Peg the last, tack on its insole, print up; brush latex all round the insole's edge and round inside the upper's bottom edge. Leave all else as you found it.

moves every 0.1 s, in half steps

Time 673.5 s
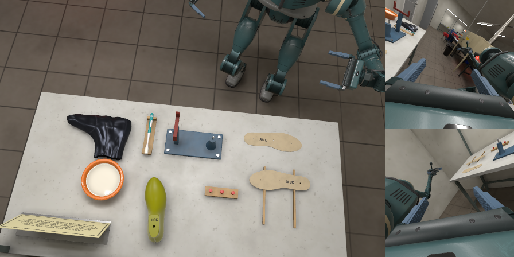C568 R538792509565506425429541442110e539816610 L641784429406507533529466590110e713822469

hold
R500496500 L500496500
R500486500e500486500 L500486500e500486500
R500472500e500470500 L500472500e500472502
R500460500e500460500 L500462500e500460500
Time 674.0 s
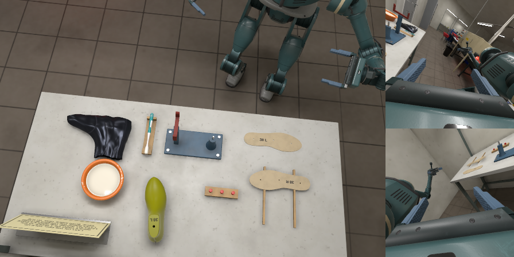C568 R538788509565506425429540442110e539813610 L641779429406507533529466590110e713819469

R500452500e496458500 L500452500e500456498
R500448500e496458500 L500448500e500454496
R500456500e498458500 L500454500e500458498
R500460500e500460500 L500460500e500460500
R500462500e502462500 L500462500e500460500
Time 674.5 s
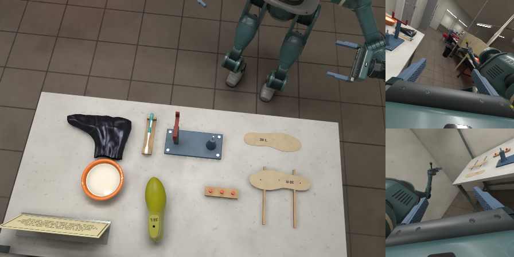C568 R538775509565507425429540442110e538802610 L641766429406507533529466590110e713807468

R500460500e502460500 L500462500e500460502
R500458500e500458500 L500458500e500458500
R500460500e500460500 L500460500e500460500
R500462500e500460500 L500462500e500460500
R500462500e502460500 L500462500e500460500
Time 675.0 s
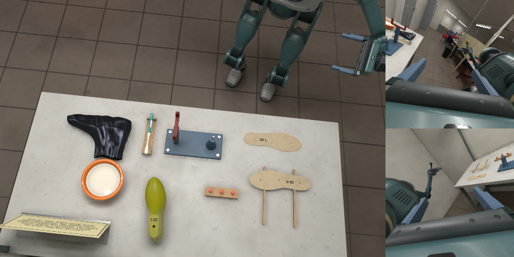C568 R538764509565506425429540442110e538790609 L641755429406507533529466590110e713795469

R500460500e502460500 L500460500e500460500
R500466500e504460500 L500466500e500462504
R500478500e506466501 L500478500e497470506
R500492500 L500492500
R500498500 L500498500
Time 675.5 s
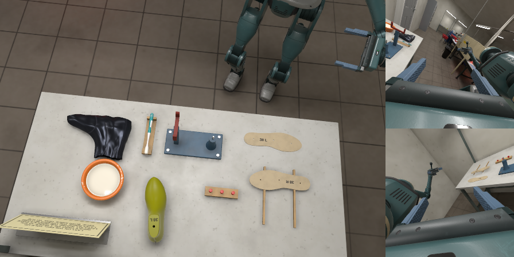C568 R538758509565506425429540442110e539781610 L641749429406507533529466590110e713787470

hold
hold
hold
hold
B502498502
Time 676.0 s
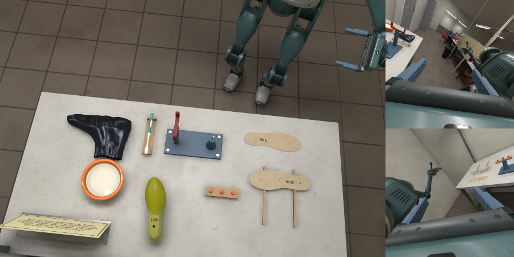C568 R538758509565506425429541442110e539782610 L641749429406507533529466590110e713787469

B506494507
B510490512
B514486516
B519482521
B523479525
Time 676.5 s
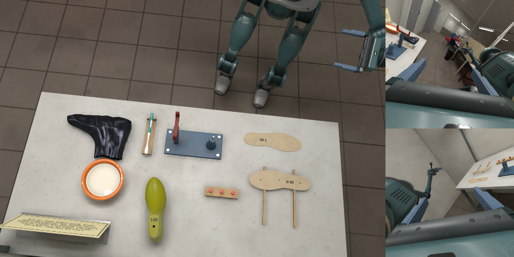C568 R530757500570506429433540438110e527782602 L639749426404507527524466591110e708787471

B526476529
B528473532
B531471535
B534469538
B536467540
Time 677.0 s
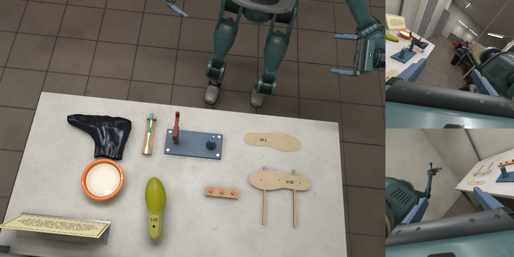C568 R515758479579506439442540429110e500782581 L632749420401507514511466593110e696787474

B537466541
B539465543
B539464544
B539464544
B539465543
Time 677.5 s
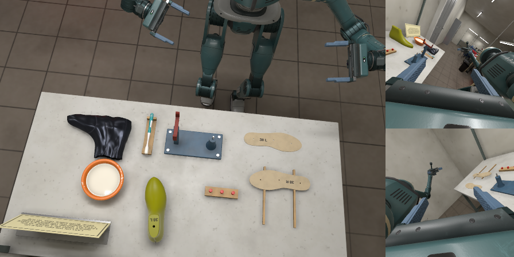C568 R500758450588506453454541421110e469782548 L626749411400507498495466594110e680787475

B538465542
B536466541
B534468539
B533470536
B530473533
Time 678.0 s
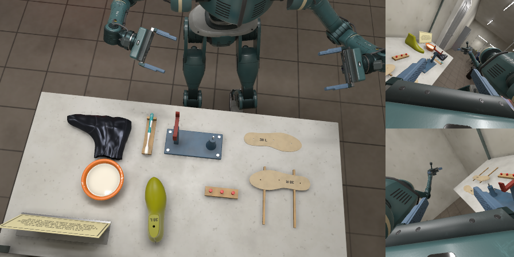C568 R492758421594506466467541415110e445782513 L621749402402507483481466592110e665787473

B527475530
B523478527
B520481523
B516485518
B512488513
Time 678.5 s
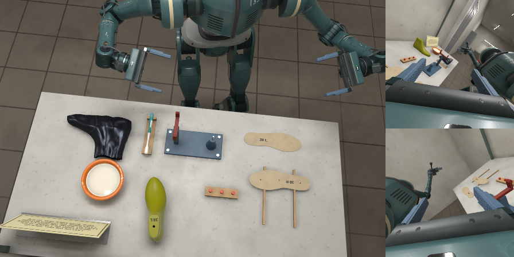C568 R489758404597506475475541412110e433782489 L619749396404507474473466590110e656787471

B507492509
B503497504
hold
hold
hold
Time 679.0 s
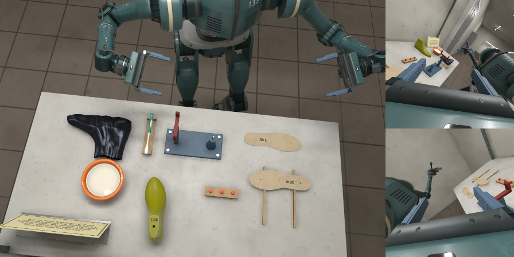C568 R488757402597506476475540412110e431782485 L619749396404507473472466590110e654787471

hold
R499506486500504504497 L491504491498504496493
R499512470499508508494 L482510480497508492486
R497522446499516514500 L469516465493514483500
R495528425498522518500 L456522454492518477480
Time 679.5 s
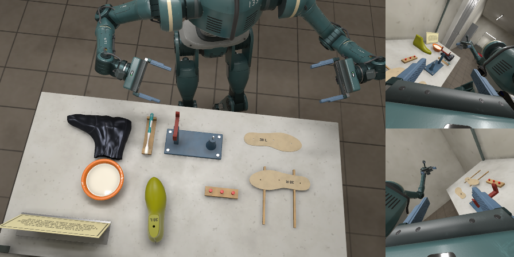C568 R488761393594514467465537414104e429781482 L614752390403515481477472593110e655785465

R493532415500524522500 L451524445490520475500
R492532411502526524495 L447526443488522475475
R490532409502528524500 L447526441486522475500
R490532409502528522497e457446444 L447526441486522475500
R490530409504528522500 L449526441486522475500
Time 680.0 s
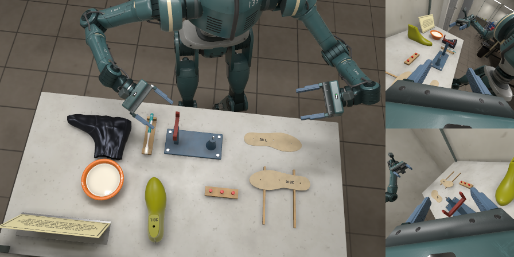C568 R486770369578533447438529427096e418771468 L599759375407537499493487599085e652779441

R490530411506528525497 L449526441484522477500
R490530411508528523500 L451524443484522478500e470464431
R491528417508526521500 L456522450486518481500e475460442
R492516449505516512500e489438447 L477514470491510487500
Re505512486 L493504489
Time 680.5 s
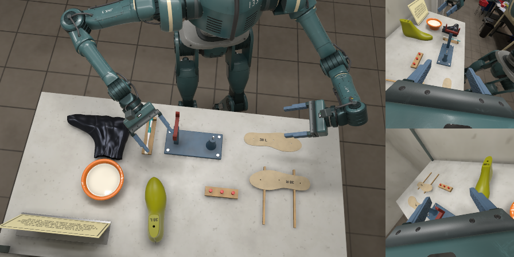C568 R484776350560548436421521442093e410748448 L589765362415552509508497600085e644770424

Re512548503
Re513554507
Re518558506
R500502500e522562504
R499506490502504504497e525558490 L498502498
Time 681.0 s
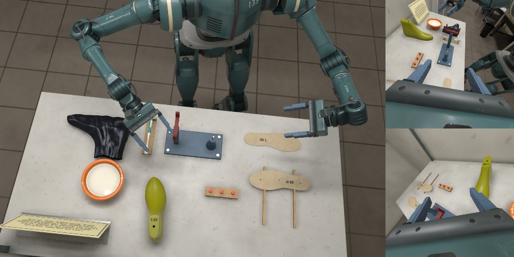C568 R484776350559548436421521443093e414763450 L589764362415552508508498600085e644770424

R494518455507514511500e520530456 L491506489496504496500
R491530425511522517500e521510426 L487508485495506493500
R487534415512526519500e531516416 L491504489
R487536415514528519500
R489538417515528517500
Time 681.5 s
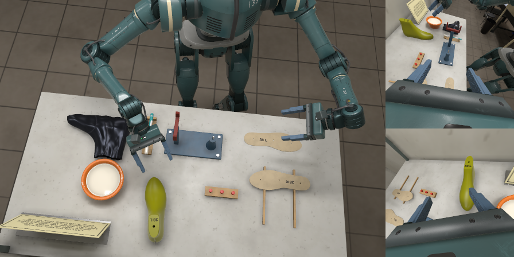C568 R482785329536563432408512463090e423770431 L587765360417554509510500599085e642769422

R487542417517526518500e558518417
R487548417519526516500e561512419
R489548419517528516500
R491550423517526514500 L500500500500502500500
R492546433517522512500
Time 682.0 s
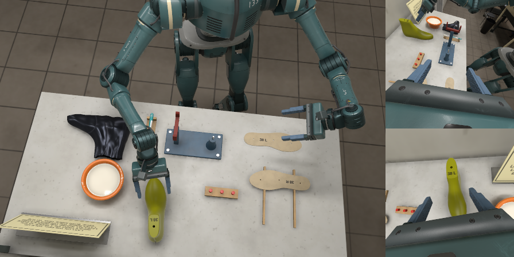C568 R479797307510578438401503487090e441774409 L587765360417554509511500599085e642769422

R492538453513518507500
R494524471508512505500
R497512488
hold
hold
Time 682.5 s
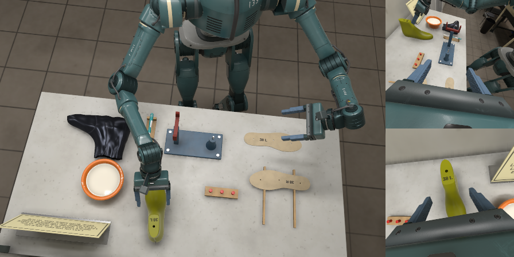C568 R478801301503581441400500494090e449773402 L587765360417554509511500599085e642769422

hold
R498512498
R498524496
R501542494
R503558492500502500500
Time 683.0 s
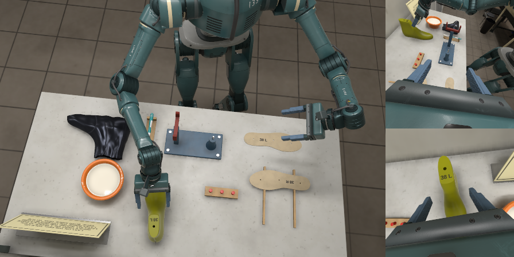C568 R478808300503581441400500495090e450774402 L587765360417554509511500599085e642769422

R503564492
R503564490
R501558490
R501550488
R499544488
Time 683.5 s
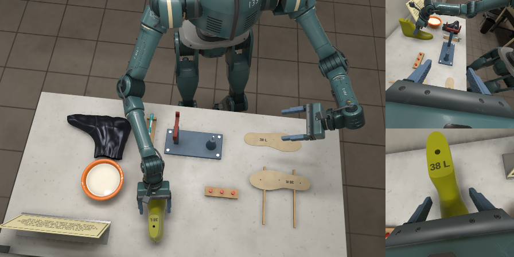C568 R479824297503581441400500495090e456778402 L587765360417554509511500599085e642769422

R501538488
R501530490
R501518494
R500508498
hold
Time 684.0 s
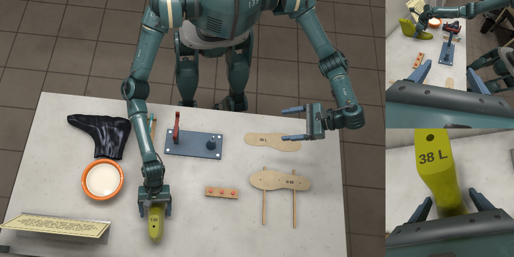C568 R479830295503581441400500495090e459778400 L587765360417554509511500599085e642769422

hold
R500500500500500500460
R500500500500500500460
R500500500500500500460
R500500500500500500460
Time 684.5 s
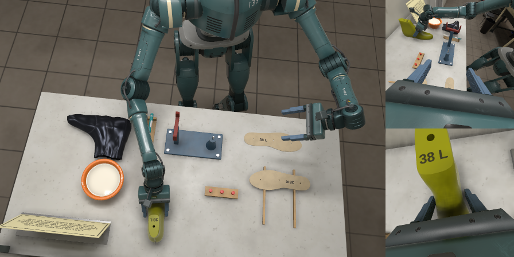C568 R479830295503581441400500495065e459778400 L587765360417554509511500599085e642769422

R500500500500500500460
R498500500500502502460
R498500500500502502490
R498500500500500500490
R498500500500500500490
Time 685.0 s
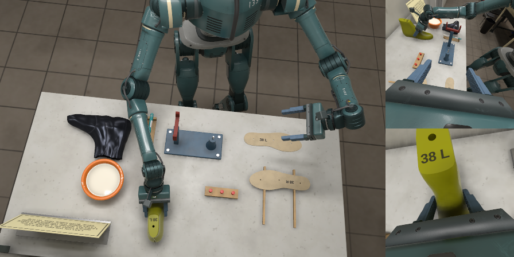C568 R479830295503581441400500496062e459778400 L587765360417554509511500599085e642769422

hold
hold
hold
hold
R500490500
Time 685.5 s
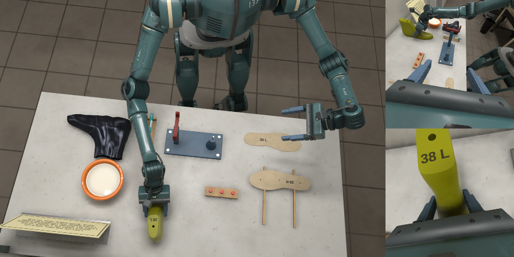C568 R479830295503581441400500496062e459778400 L587765360417554509511500599085e642769422

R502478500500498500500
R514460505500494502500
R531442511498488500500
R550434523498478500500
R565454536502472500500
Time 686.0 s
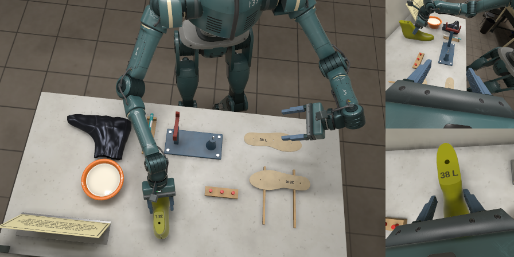C568 R486818299509581442401499484065e455777401 L587765360417554509511500599085e642769422

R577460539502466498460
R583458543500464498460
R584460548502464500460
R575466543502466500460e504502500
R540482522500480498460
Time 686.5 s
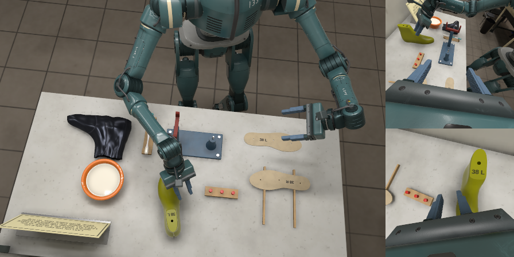C568 R507807310527581448411499454028e453777402 L587765360417554510511500599085e642769422

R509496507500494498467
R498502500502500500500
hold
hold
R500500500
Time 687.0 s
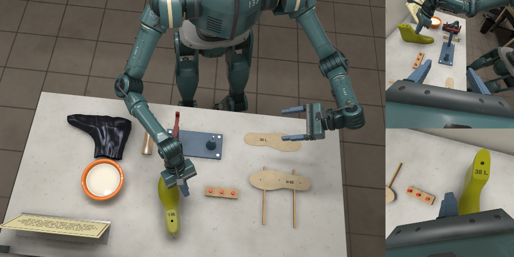C568 R507807311527581448412500453000e454777402 L587765360417554509511500599085e642769422

R496498498500502500540 L500498500
R488494495502508502540 L500496500
R477488490506516503540 L500494500
R463480485510522503540 L502492500
R454474480512528503540 L502494500
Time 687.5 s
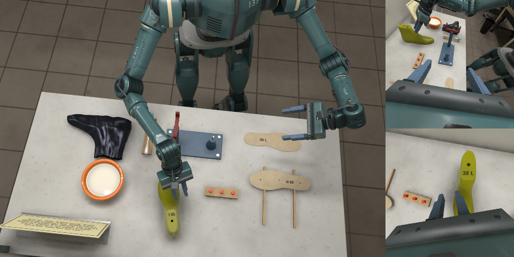C568 R501804308519584450406500466031e454775400 L587764360417554509511500599085e642768421

R452472480512532505540
R459476482510528505540
R469484487508520503540
R483492492506510501537
R492496497502504500500
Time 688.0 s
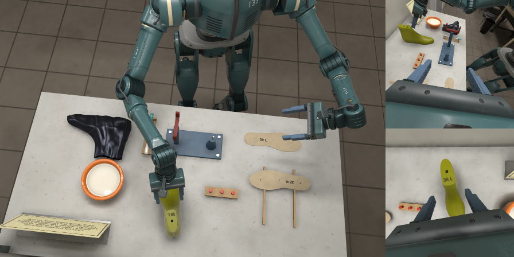C568 R492799304508588454401500484076e457769396 L587764360417554509511500599085e642768421

hold
R500500500
hold
R502506500
R502516498
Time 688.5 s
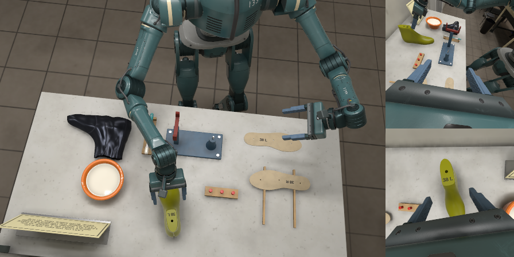C568 R492800304507588454401500484090e457769396 L587764360417554509511500599085e642768421

R500532496
R500552496500502500500
R503564494
R505568492
R503566492
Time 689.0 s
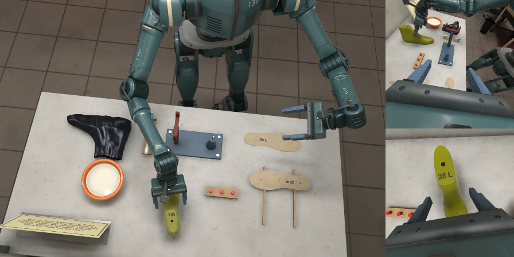C568 R493816302507588454401500485090e459773397 L587764360417554509511500599085e642768421

R501560492498502502500
R503552490
R503548490500500500500
R501538490
R501526494
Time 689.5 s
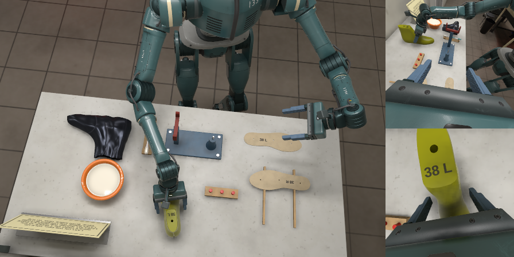C568 R493829300506588453401500486090e465776396 L587764360417554509511500599085e642768421

R500514498
hold
hold
R500500500500500500460
R500500500500500500460
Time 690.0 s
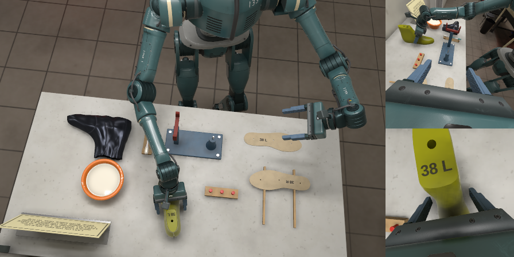C568 R493830299506588453401500486085e466776396 L587764360417554509511500599085e642768421

R500500500500500500460
R500500500500500500460
R500500500500500500460
R500500500500500500460
R498500500500500500490
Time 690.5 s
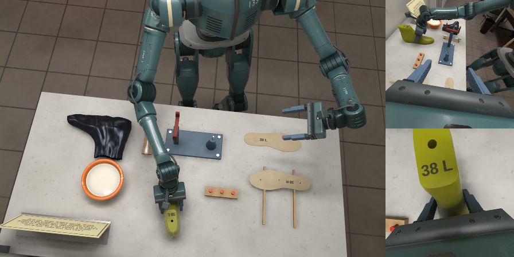C568 R494830299506588453401500486061e466776396 L587764360417554509511500599085e642768421

R498500500500500500490
R498500500500500500490
hold
hold
hold
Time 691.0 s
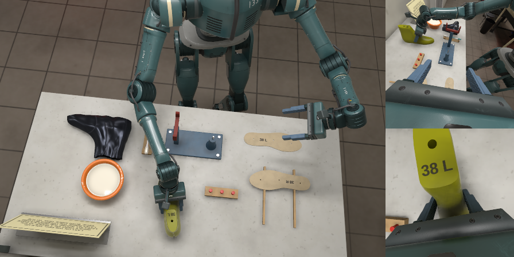C568 R494830299506588453401500486061e466776396 L587764360417554509511500599085e642768421

hold
R500492500
R502480500
R512458499500496498500
R528436500498492498500
